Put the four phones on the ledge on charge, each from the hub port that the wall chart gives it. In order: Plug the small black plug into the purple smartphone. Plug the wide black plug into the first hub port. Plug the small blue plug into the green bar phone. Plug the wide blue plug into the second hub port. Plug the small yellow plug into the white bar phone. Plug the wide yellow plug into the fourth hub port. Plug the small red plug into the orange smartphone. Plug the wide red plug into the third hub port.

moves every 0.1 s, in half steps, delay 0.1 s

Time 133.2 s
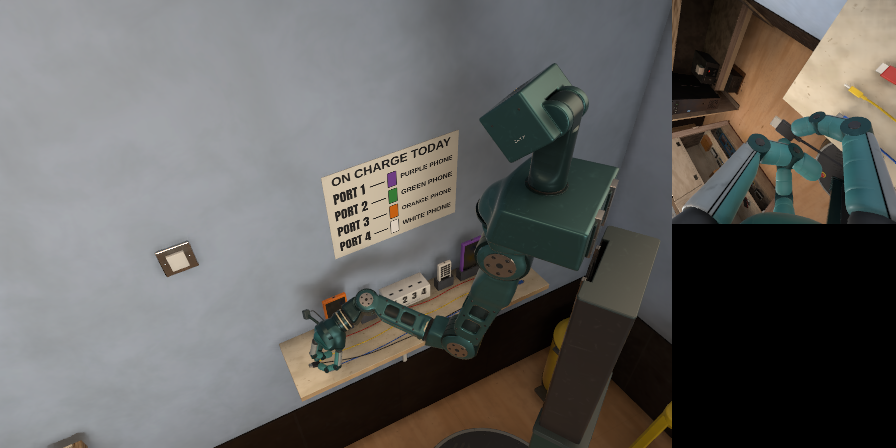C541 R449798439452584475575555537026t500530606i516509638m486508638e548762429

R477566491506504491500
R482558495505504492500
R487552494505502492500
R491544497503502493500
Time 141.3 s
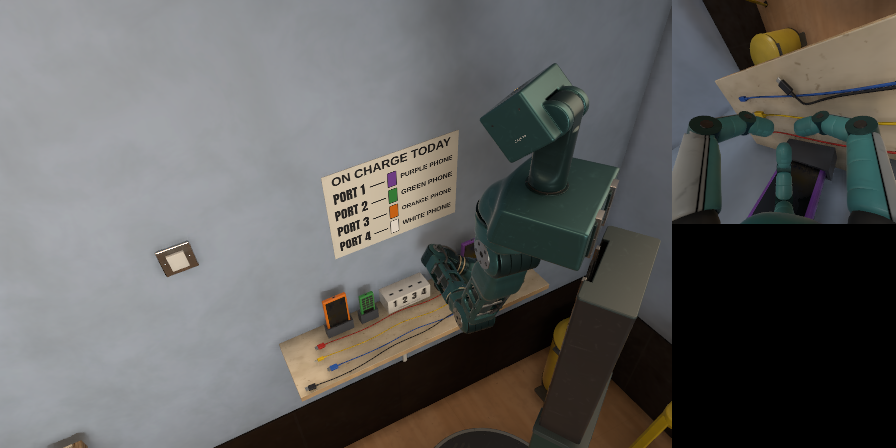C541 R585812516549584523419535547026t500479636i519511637m482511637e558759447

R519512500460510516500
R509510496466512517500
R502510489475514516500
R499510484482514512500
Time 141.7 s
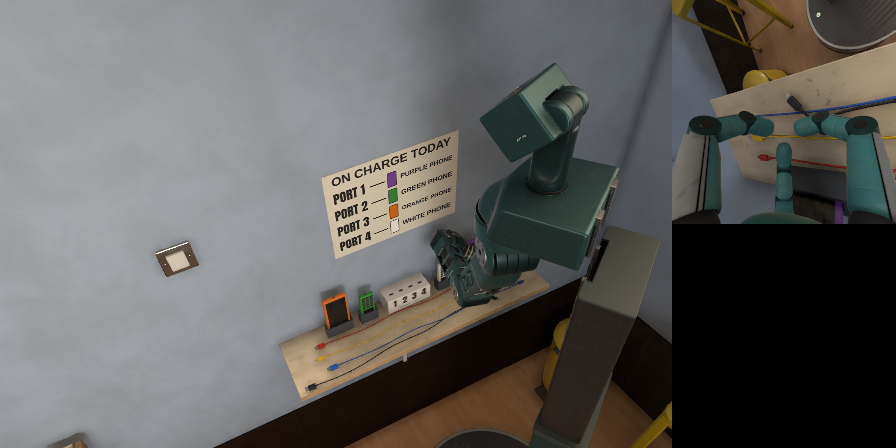C541 R590815515541591493418540540026t500479636i519511637m482511637e559753462

R501510480487512506500
R504510481494510499500
R505508485
hold
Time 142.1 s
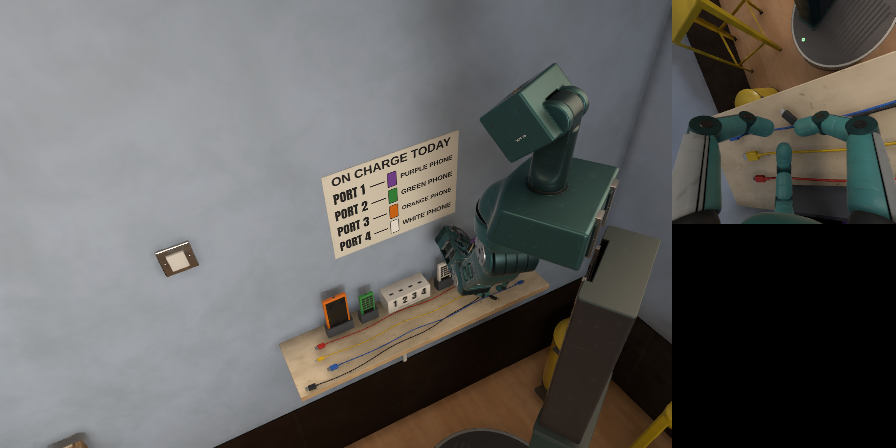C541 R590817511536591481419540543026t500479636i519511637m482511637e561750467

hold
hold
hold
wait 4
R507512496t500502500i499499499m502499499
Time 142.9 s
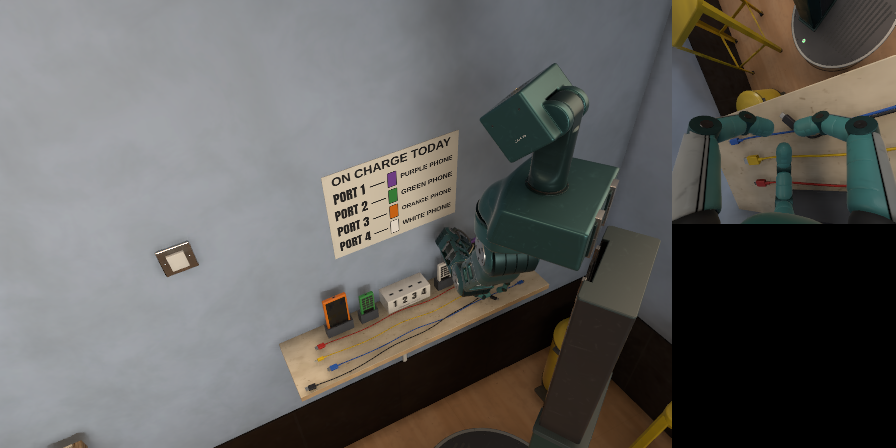C541 R591817510536591481420541544026t500479636i519511637m482511637e561750466

R515522490t500505498i495497497m505497497
R518526488t500502499i498499499m502499499
R518526491t500504498i495497497m505497497
R513520494t500499502i501501502m499501502
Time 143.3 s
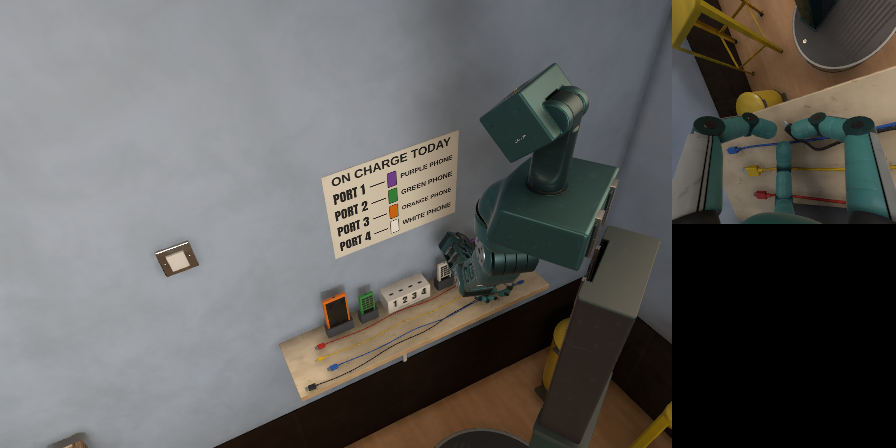C541 R593822508536591481420541544019t500482635i516509635m485509635e562750466

R507514496t500498502m498501502
hold
R500502500t500499500
R497502502
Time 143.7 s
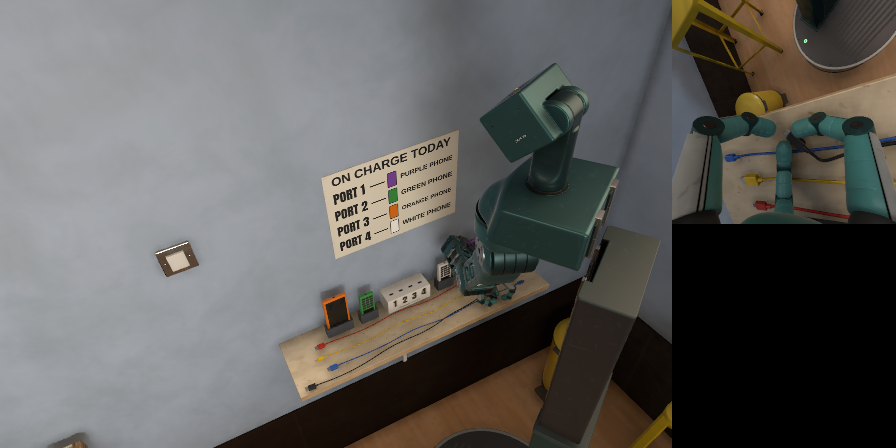C541 R595824507536591481420541544021t500481637i516509636m484509636e562750467

R495502503
R492500505
R490500507498500501500m498501501
R488502508
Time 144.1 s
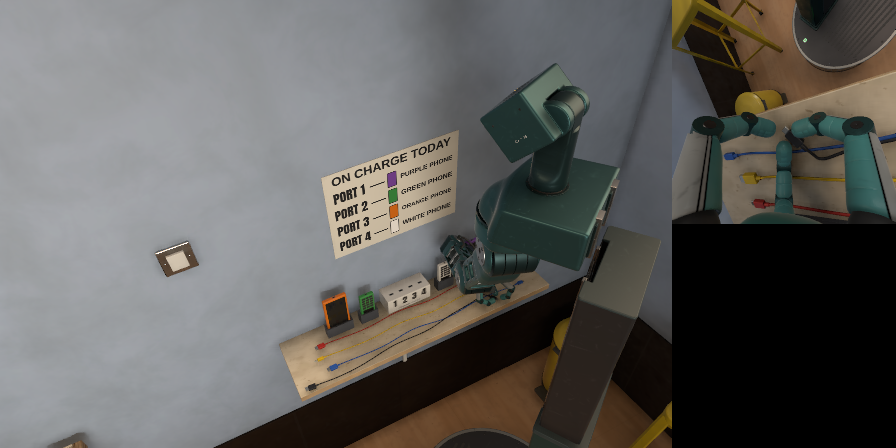C541 R594824508536591481420541544021t500481636i516509636m484509636e562749468

R490502507
Ri501501501m498501501
R497500502
Ri502501501
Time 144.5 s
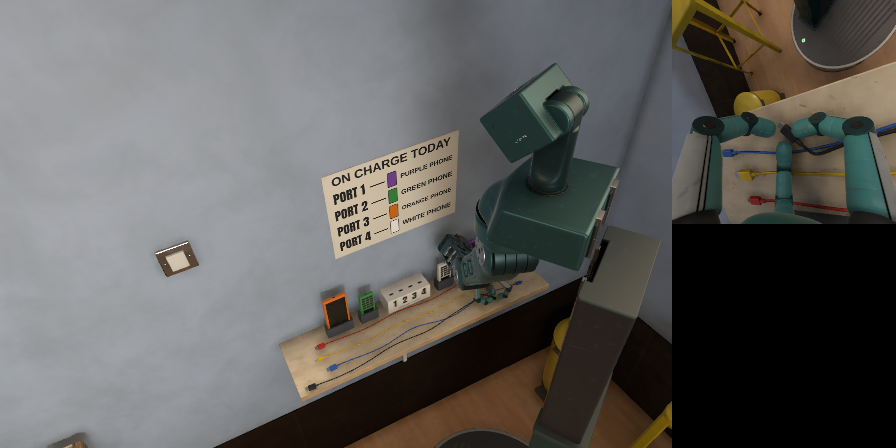C541 R592824509536591481420541544021t500481636i516509636m484509636e561748470

Rm498501501
Rm498501501
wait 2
R497502499500502500500
R496502498500506500500
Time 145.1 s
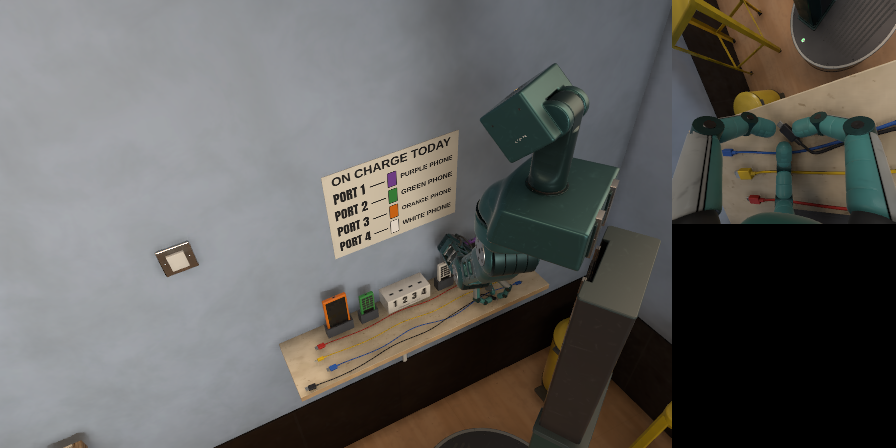C541 R592824509536591481420541544022t500481636i517510636m483510636e561748470

hold
hold
hold
Rt500505500i496498500m504498500
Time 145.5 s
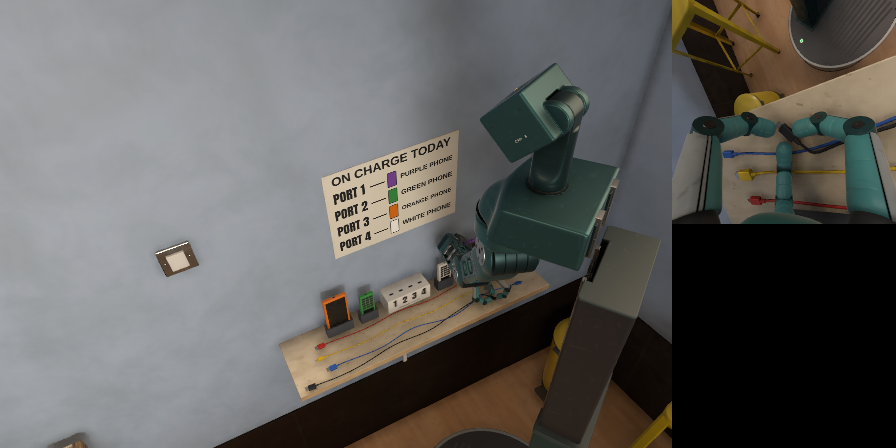C541 R592824509535591480421541546022t500481636i517510636m483510636e561747471

hold
R500504500t500505500i496497500m504498500
Rt500504500i496497500m504498500
Rt500504500i500500501m502499500
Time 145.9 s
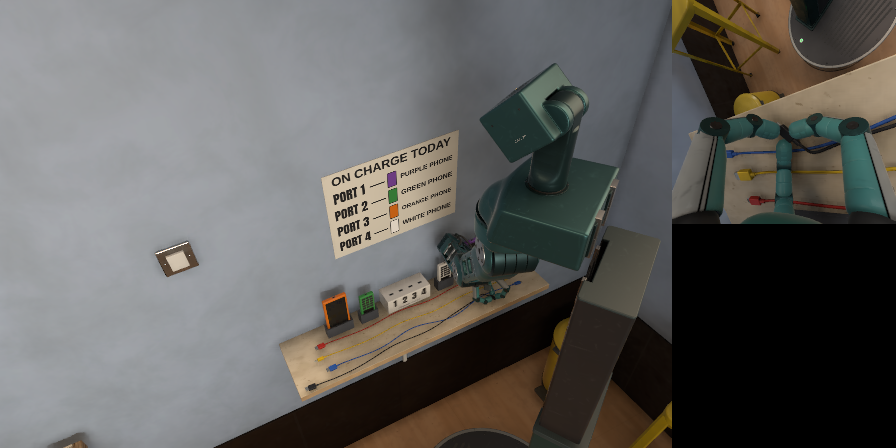C541 R591824509535591480421541546013t500486636i513508636m486508636e561747471

Rt500504500i501500500m499500500
Rt500504500
Rt500504500
Rt500504500
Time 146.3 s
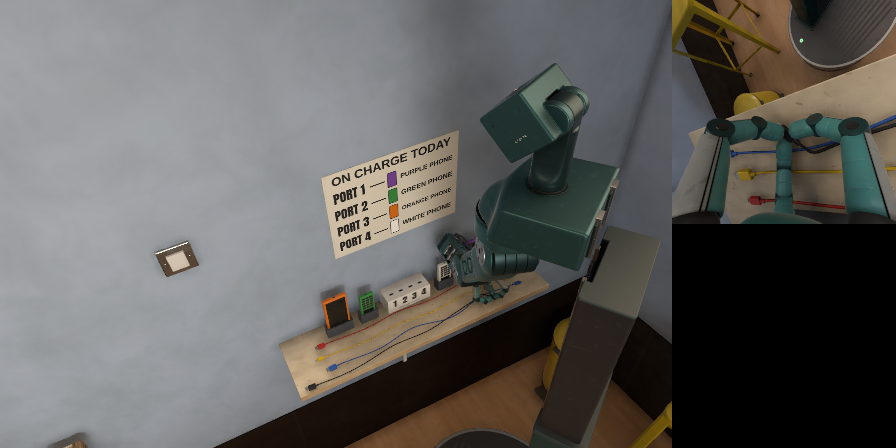C541 R591824509535591480421541546010t500491636i513508636m486508636e561746472

R499502498t500504500
Rt500504500
Rt500504500
Rt500504501
Rt500504501
Rt500504497i492495495m508496495
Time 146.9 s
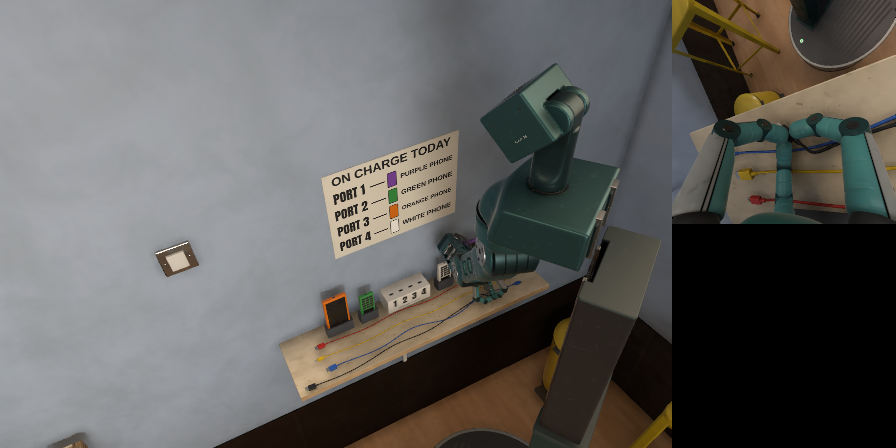C541 R591824509535591480421541546007t500497636i514508636m486508636e561746472

Rt500509492i484491488m516491488
Rt500513488i479488482m521488482
Rt500510492m521488483
Rt500505497
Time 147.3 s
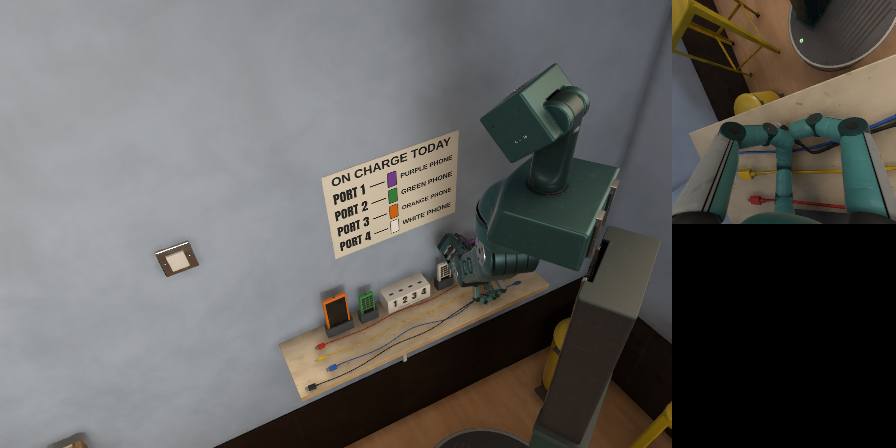C541 R591824509535591480421541546007t500505629i513508636m486508636e561747472

Rt500501501i478487482m522487482
Rt500500502
Rt500502499i476486478m524486479
Rm525486478
R501502497t500502498i475486477
R501498497t500501500
